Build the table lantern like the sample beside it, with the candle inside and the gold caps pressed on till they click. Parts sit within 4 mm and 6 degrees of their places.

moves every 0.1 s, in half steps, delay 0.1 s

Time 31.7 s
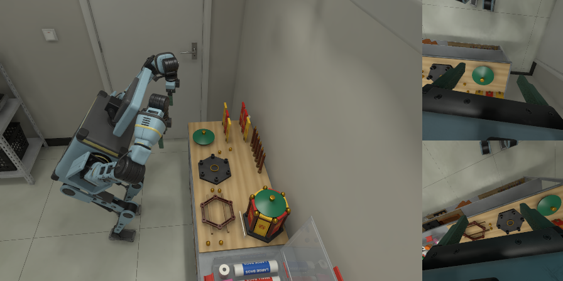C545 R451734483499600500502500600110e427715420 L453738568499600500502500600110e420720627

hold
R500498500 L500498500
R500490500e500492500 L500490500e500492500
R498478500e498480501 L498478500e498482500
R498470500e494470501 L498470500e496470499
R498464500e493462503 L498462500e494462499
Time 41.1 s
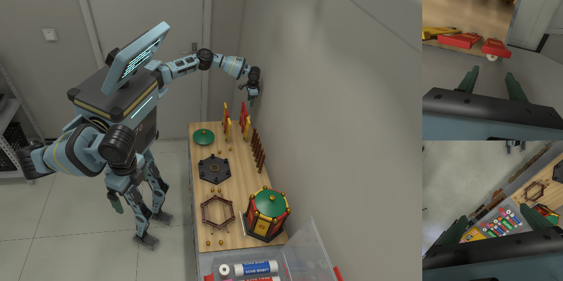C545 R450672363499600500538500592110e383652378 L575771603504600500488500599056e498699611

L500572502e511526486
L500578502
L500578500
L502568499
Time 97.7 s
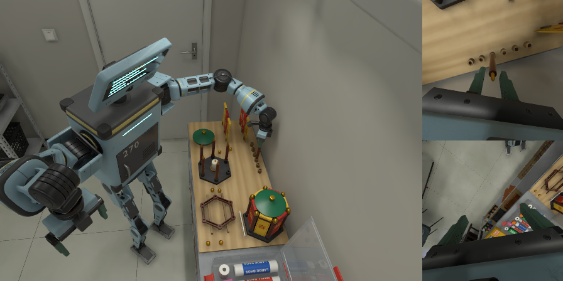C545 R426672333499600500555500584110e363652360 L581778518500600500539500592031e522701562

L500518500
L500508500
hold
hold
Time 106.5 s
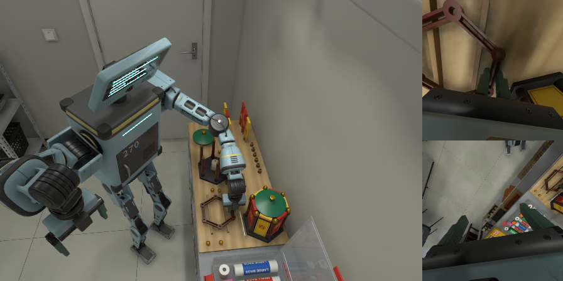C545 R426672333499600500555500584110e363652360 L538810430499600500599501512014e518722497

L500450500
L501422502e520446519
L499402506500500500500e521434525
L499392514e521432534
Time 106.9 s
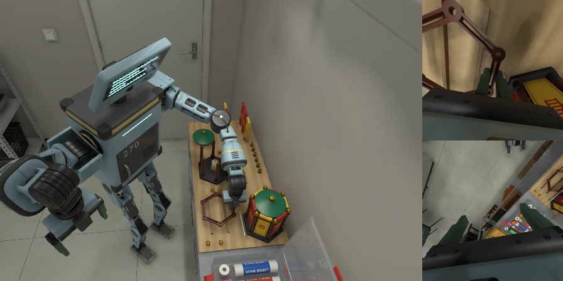C545 R426672333499600500555500584110e363652360 L538800430500600500599500512014e520715499

L499390522e519434541
L497400538e518440554
L496404552e517442566
L496414571e514448581
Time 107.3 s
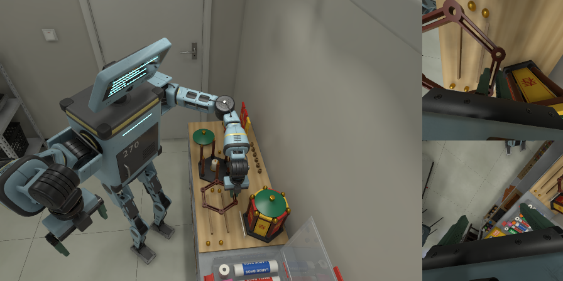C545 R426672333499600500555500584110e363652360 L538778435500600500599500512014e525701509

L496428585e511456591
L496448596e505468600
L496466604e500480605
L497476608e493488609
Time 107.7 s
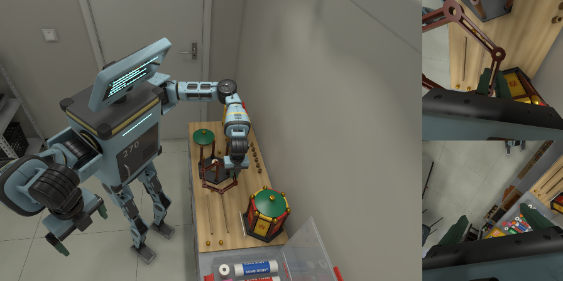C545 R425672333499600500555500584110e363652360 L537762452500600500599500512014e527691528

L494490614e487498610
L494500614e480506610
L495508610e473512605
L495516608e468516599
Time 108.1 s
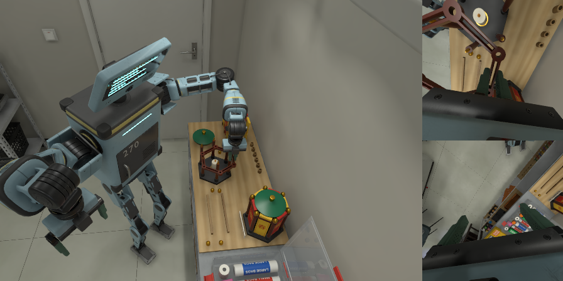C545 R426672333499600500555500584110e363652360 L536759479500600500599500512014e523691558

L496518598
L494520577
L498512551
L498508524
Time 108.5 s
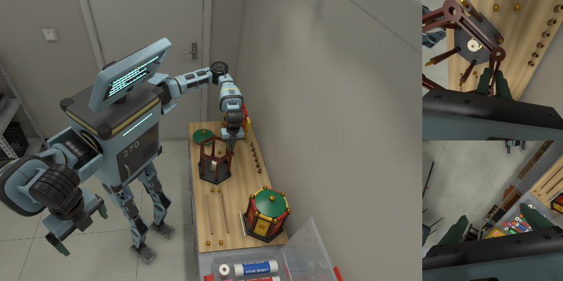C545 R426672333499600500555500584110e363652360 L535762497500600499599500512014e517694571

L501504506
L500500500
hold
L500500500
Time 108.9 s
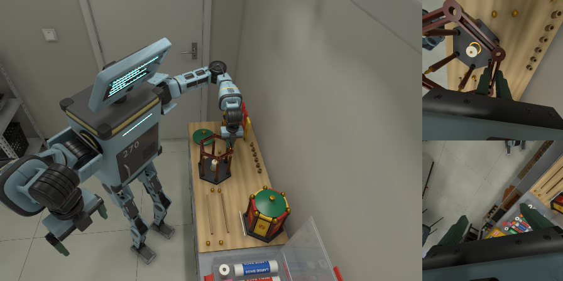C545 R426672332499600500555500584110e363652360 L535763500500600500599500512014e516695574

L500504500500500502500
L500510500501500502500
L500516500
L500518500
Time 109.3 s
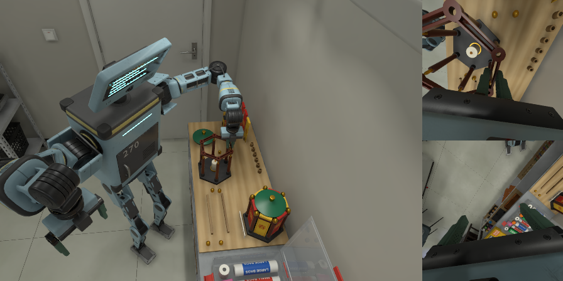C545 R425672333499600500555500584110e363652360 L535765500499600501599501512014e516695574

L500520500
L500520498
L500520500
L500518500
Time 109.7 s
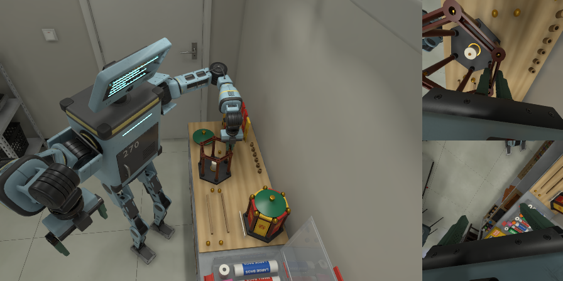C545 R425672333499600500555500584110e363652360 L535769500499600501599501512014e516697573

L500516500
L500512500
L500506500
hold
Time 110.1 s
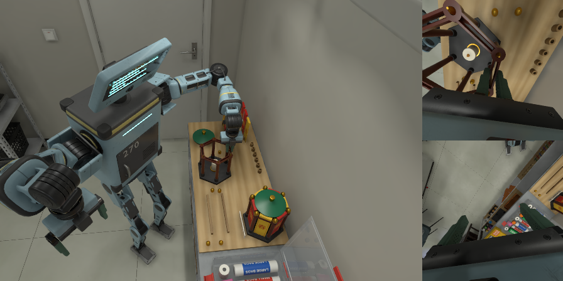C545 R426672333499600500555500584110e363652360 L535772500499600500599501512014e517698572

hold
L500500500500500500520
hold
hold
hold
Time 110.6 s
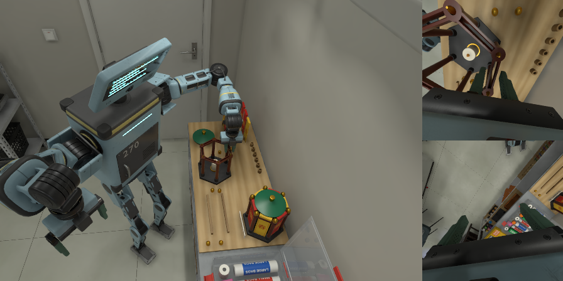C545 R426672333499600500555500584110e363652360 L535772500499600500599501512034e517698572

L500488500
L500468500
L497450485498500500500
L496442464496500499503e508474481
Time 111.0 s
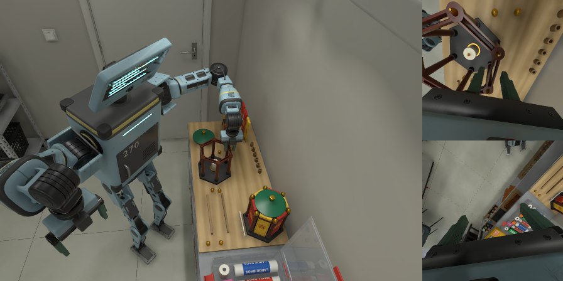C545 R426672333499600500555500584110e363652360 L535769500499600500599501512034e516697573

L495454435492500498500e517472461
L493476408488500499500e526482440
L489502391486500499500e531494427
L488520386484500498500e531504421
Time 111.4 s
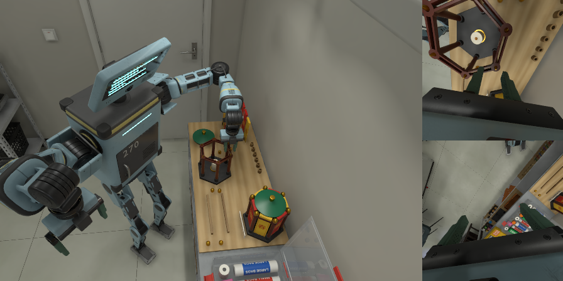C545 R425671333499600500555500584110e362652360 L534760487500600495599501512037e520692565

L490528387484500498500e527508420
L491532391484500498500e521514419
L489538391484500498500e517520418
L490540393484500498500e513524419
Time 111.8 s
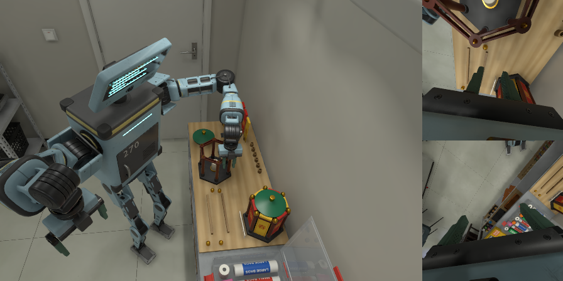C545 R426672333499600500555500584110e363652360 L532766463501599484599501512037e526694547

L490544395484500498500e509530418
L490546393484500496500e503534418
L490546393484500496500e497536417
L491548397484500496500e493538418
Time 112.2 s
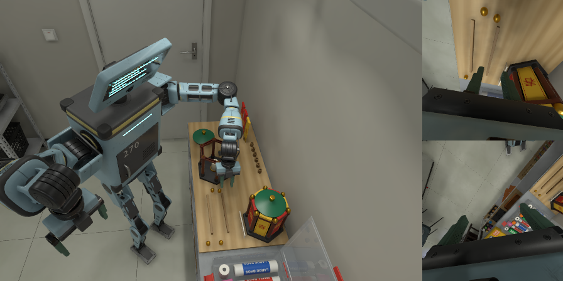C545 R426672333499600500555500584110e363652360 L529775440502596473599501512037e528700529

L491550397486500499500e488544419
L491550397486500499500e482546420
L491552397484500496500e474548420
L491552399484500496500e467550420
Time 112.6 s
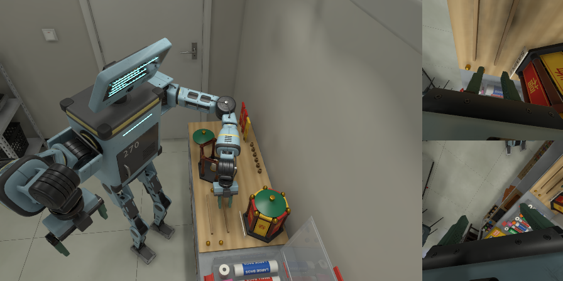C545 R426672333499600500555500584110e363652360 L526786414503593462599502512037e524711506

L492552402486500497500e459552421
L493554406486500497500e453554421
L494544419486500497500e454546434
L496534439490498498500
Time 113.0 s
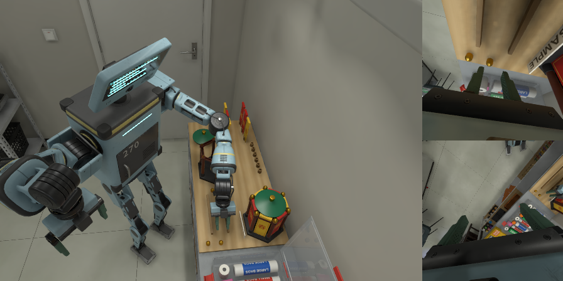C545 R425672333499600500555500584110e363652360 L524796396504589454599501512037e516720493

L500520465494498499500
L503508488
hold
hold
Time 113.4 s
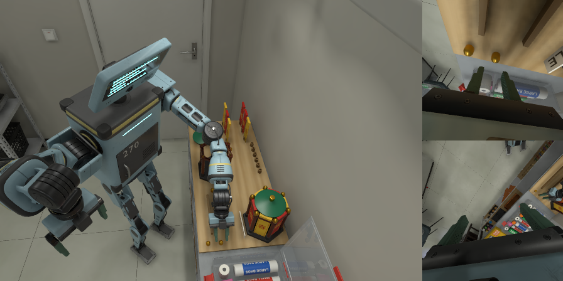C545 R425672333499600500555500584110e363652360 L523801387505587450599502512037e510725486

hold
hold
L502514499
L502526499
L500538500
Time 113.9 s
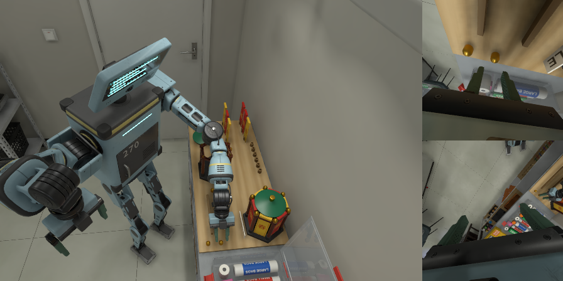C545 R425672333499600500555500584110e363652360 L524803387505587450599501512037e509727485

L500540500
L500534500
L498522500
L500510500
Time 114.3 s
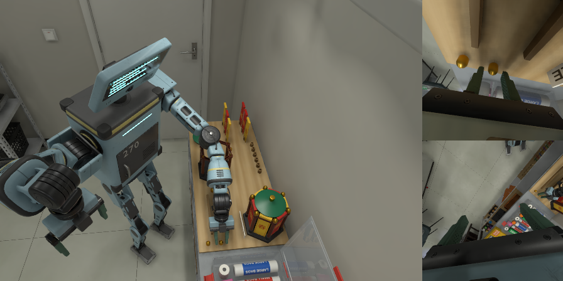C545 R426672333499600500555500584110e363652360 L524810387505587450599501512037e507731484

hold
L500500500
L500500500500500500463
hold
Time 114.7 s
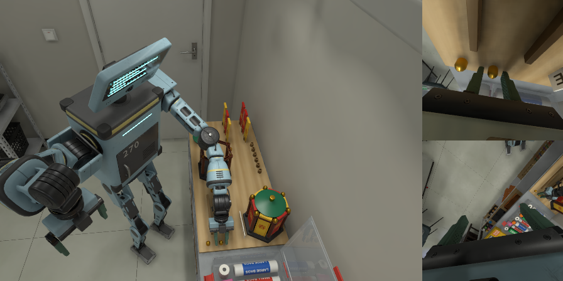C545 R426672333499600500555500584110e363652360 L524811387505586450599501512037e506732484

L500500500
hold
L500498500
L499480504500502500500
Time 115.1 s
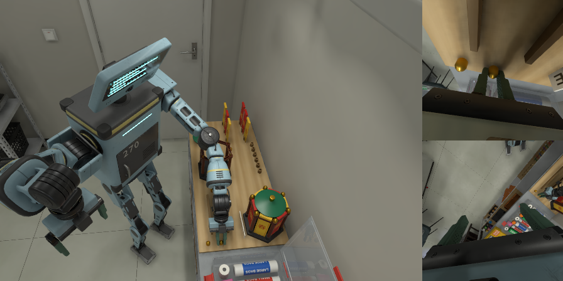C545 R426672333499600500555500584110e363652360 L524811387505586450599501512020e506732484

L500456510500504500500
L499436531500506500500e550448542
L496426551500508500500
L496424569500508500500
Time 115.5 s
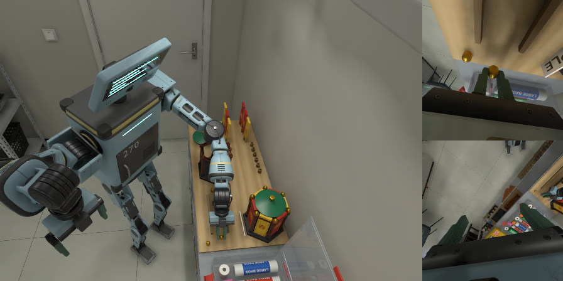C545 R425672332499600500555500584110e363652360 L524801391504586450600501509020e512726489

L496430579500508500500
L495434583500506502500
L494438585501506502500
L495440589502506500500e526454590
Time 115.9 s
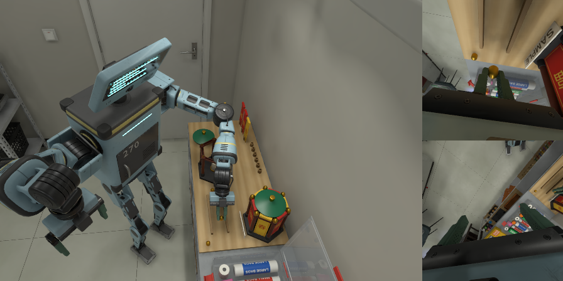C545 R426672333499600500555500584110e363652360 L523786408502586449600501504020e523714507

L495444593502506500500e519454593
L495448593500506502500e512462597
L495452593500506502500e506470598
L496452596502506500500e499472600
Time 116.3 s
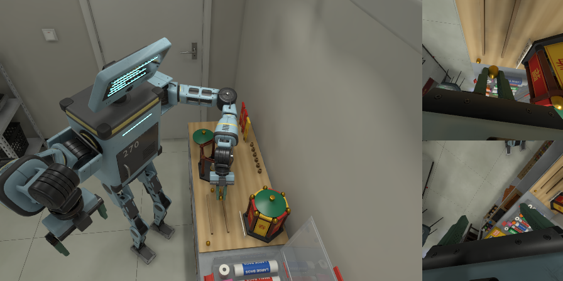C545 R425672333499600500555500584110e363652360 L522774428499586449600501500020e527705527

L496454598502506500500e491474601
L493454599500506500500
L493460599500508500500
L495466600501508502500
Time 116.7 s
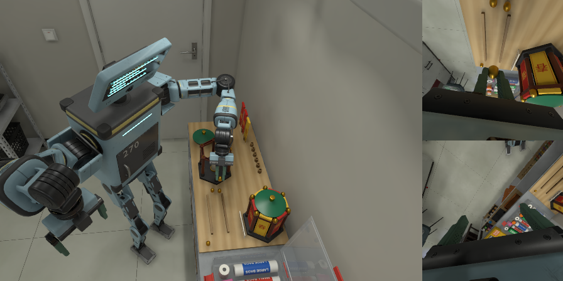C545 R425672333499600500555500584110e362652360 L521764449498586450600500496020e526700549

L496470598501508502500
L495480593500508500500
L495492583500508500500
L496508559500508500500
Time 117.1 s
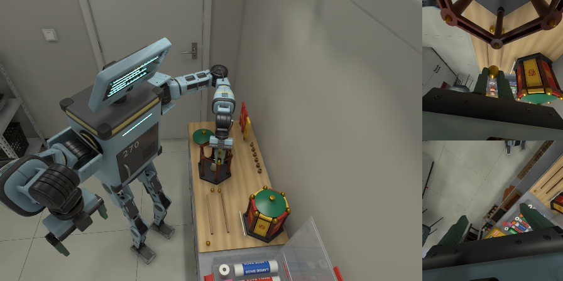C545 R425672333499600500555500584110e363652360 L520758471494586450599501490020e515700575

L499518533500508500500
L501516513
hold
hold
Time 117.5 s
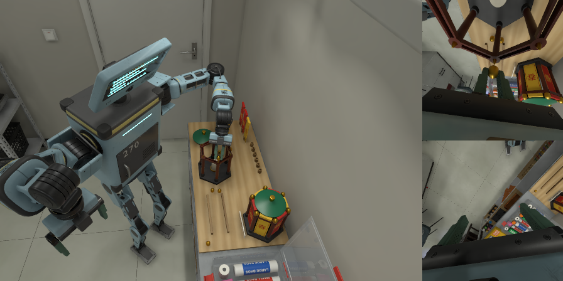C545 R426672333499600500555500584110e363652360 L519761475492586450599501486020e513701579

hold
L500504498502500500500
L500510498
L500516498
L498518500
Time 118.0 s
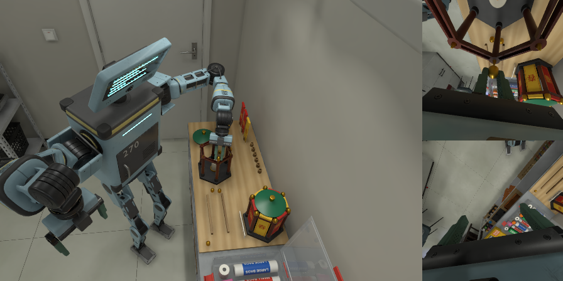C545 R425672333499600500555500584110e363652360 L519762475492587451599501486020e513701578

L498518500
L500516500
L500518500
L500522500e503500497
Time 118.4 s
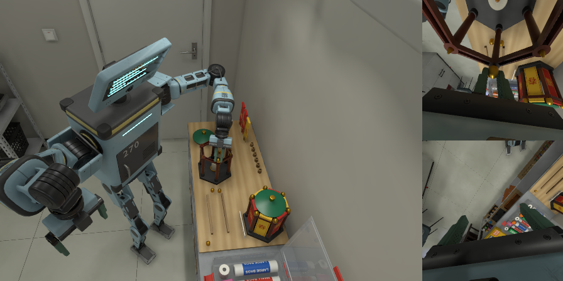C545 R425672333499600500555500584110e363652360 L519766475492587451599501486020e514702577

L500528502e503500495
L500536502
L499534504
L501528504
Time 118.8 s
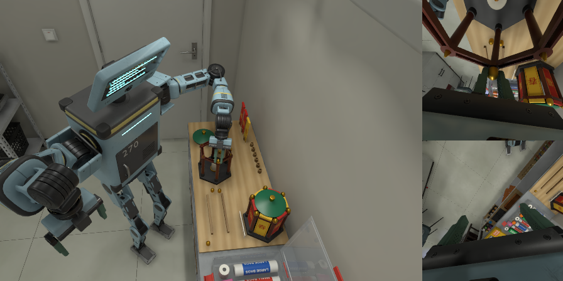C545 R425672333499600500555500584110e363652360 L519768475493586449599500486020e514702577

L501528504504500501500
hold
hold
L499516504
L499506504
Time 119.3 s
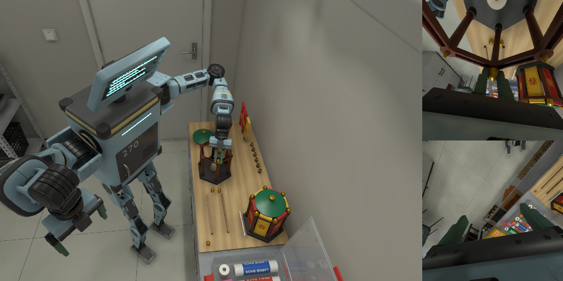C545 R425672333499600500555500584110e363652360 L519768475493586449599500486020e513702578

L500500502
L500494500
hold
hold
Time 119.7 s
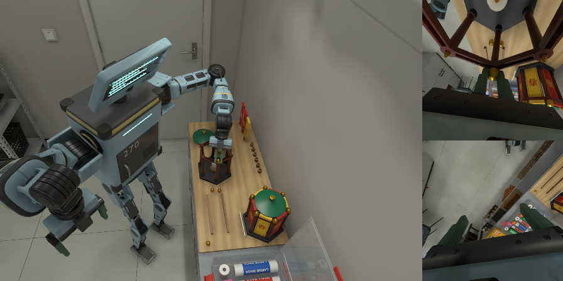C545 R426672333499600500555500584110e363652360 L519767475492586450599501486020e514702577

hold
hold
L500504502
L500508502500500500518
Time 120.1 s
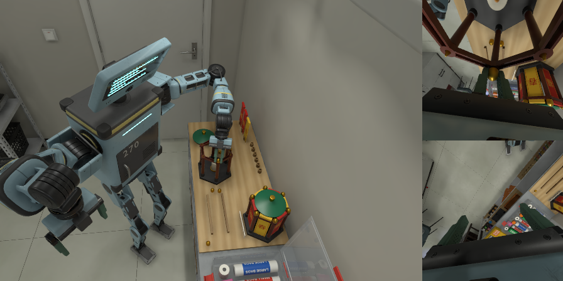C545 R425671333499600500555500584110e362652360 L519767475492586450599501486020e514702577

hold
hold
L500502500
L500498500
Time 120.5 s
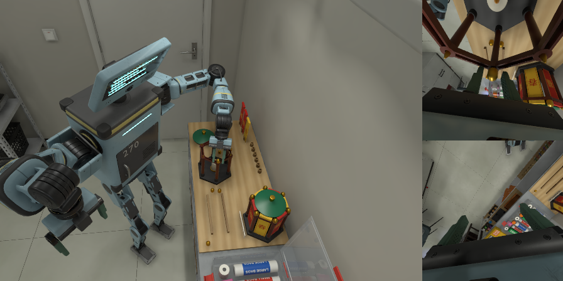C545 R425671333499600500555500584110e362652360 L519768475492586450599501486038e513702577

L500482500
L500462498
L498452489502500500500
L496454474
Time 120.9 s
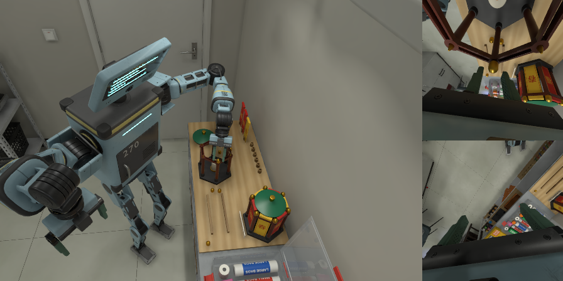C545 R425671333499600500555500584110e362652360 L519762475492587450599501486038e513701578

L494476447502500500500
L491502424504500499500e544484418
L489524405506500499500
L489536399506500499500
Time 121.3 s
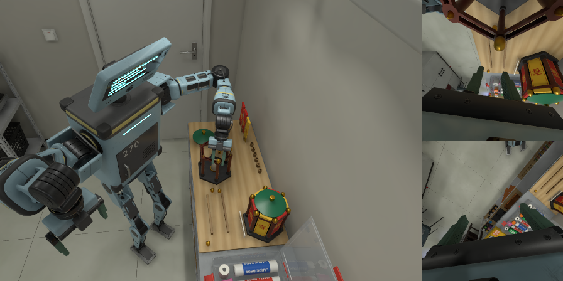C545 R426672333499600500555500584110e363652360 L518759462492588453599501486038e519698568

L487544398504500499500
L486548400504500499500e524512382
L488552403504500499500e515516384
L490554401504500499500e505524384
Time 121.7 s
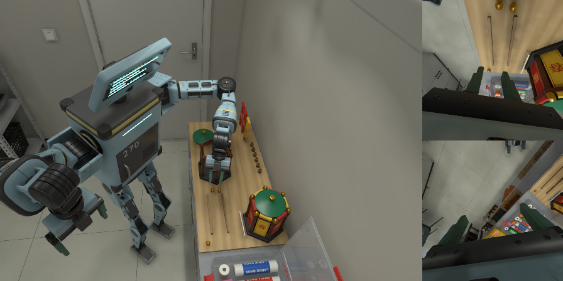C545 R425671333499600500555500584110e362652360 L515770438493590457599501486038e528700536

L489558405504500499500e497530388
L489556405505500497500
L489558407505500497500
L489556405504498499500
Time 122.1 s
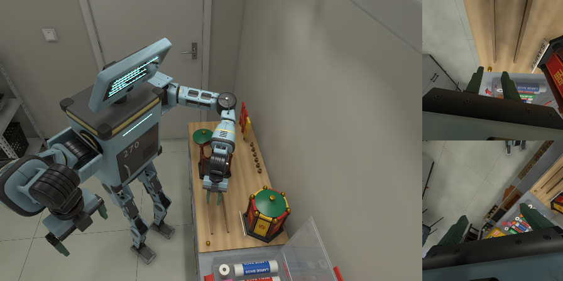C545 R426672333499600500555500584110e363652360 L512781419493592461599501486038e527705517

L489560407504498499500
L489562409504500499500
L490560411504500499500e441544402
L491556416504500499500e432542404
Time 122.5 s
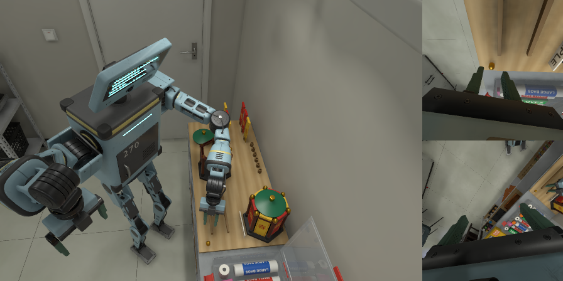C545 R426672333499600500555500584110e363652360 L509793399493593464599502486038e518715495

L495544433502500499500
L496532456502500499500
L501514480
L501506494
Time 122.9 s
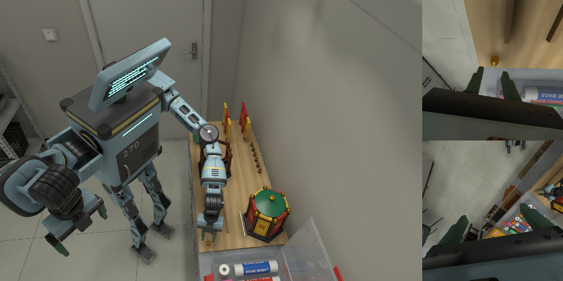C545 R425672332499600500555500584110e363652360 L508801386494594466599502486038e506723478

hold
hold
L501512502
L501526502
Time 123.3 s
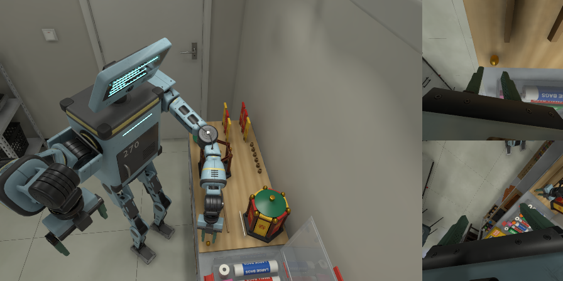C545 R426672333499600500555500584110e363652360 L508802386494594466599501486038e504724477

L500538502
L500540500
L500532500
L500520500
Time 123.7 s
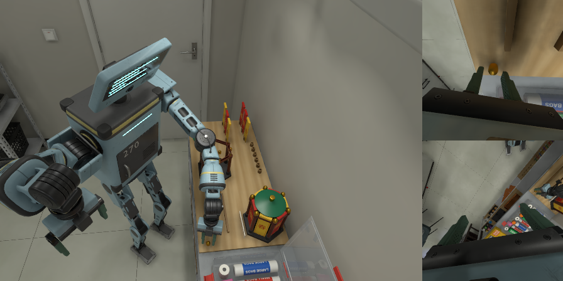C545 R426672333499600500555500584110e363652360 L508810387494594466599501486038e502728476

L500510500
hold
hold
L500500498500500500462
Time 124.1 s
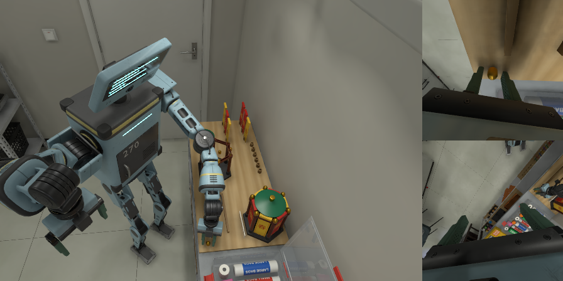C545 R425672333499600500555500584110e363652360 L508812387494594466599501486038e500730476

hold
hold
hold
L500496502
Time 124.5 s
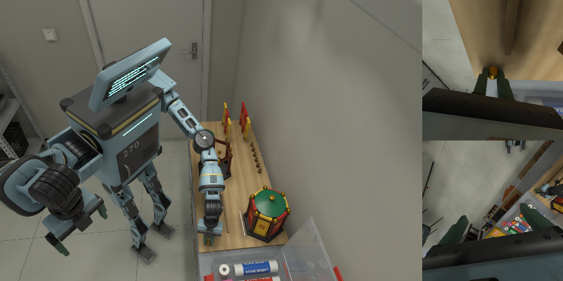C545 R425672333499600500555500584110e363652360 L508812386494594466599501486020e500730476

L499478506
L499454512500504500500
L498434534500512500500e557448544
L494424560500518500500e571438566
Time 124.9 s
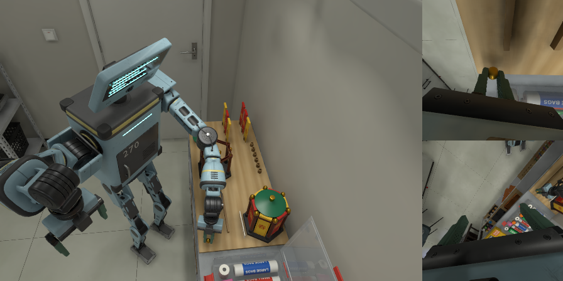C545 R425672333499600500555500584110e363652360 L508805388494594466599501484019e504727478

L491424580500524500500e570440580
L490430588500528502500e560448586
L490436594501530502500
L490438596502530500500
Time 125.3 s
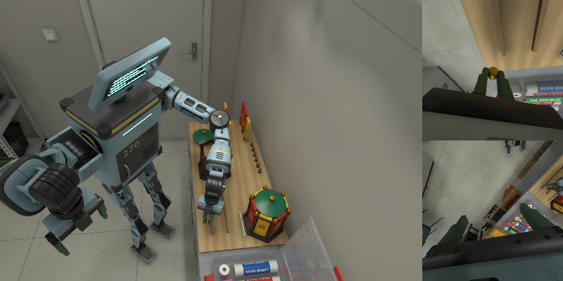C545 R426672333499600500555500584110e363652360 L506788408487594467593500464019e521712499

L489442598502530500500
L489446600501532502500
L490450602501532502500
L490450604502532500500e515468594
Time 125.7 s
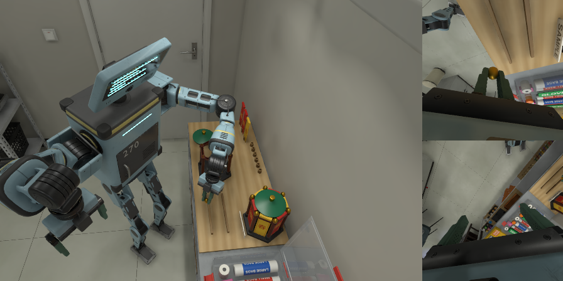C545 R426672333499600500555500584110e363652360 L504777426481594471584500446019e526707514

L490452604500534500500e509468594
L489454606502534500500e502474597
L489458608501534502500e494482597
L489462608501534502500e488484596
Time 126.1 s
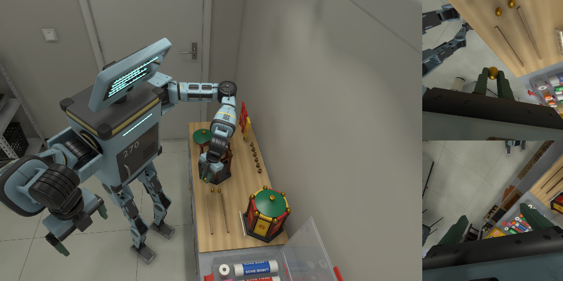C545 R425672333499600500555500584110e362652360 L502765452474594477567500426019e527699540

L490466611502534500500
L490470611502534500500
L490480604500532502500
L493492593500530502500
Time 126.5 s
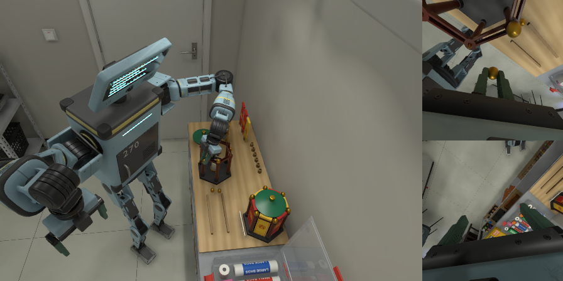C545 R426672333499600500555500584110e363652360 L500759472470594483550500413019e524698556

L495508567502522500500
L497518538502512500500
L498516516
hold
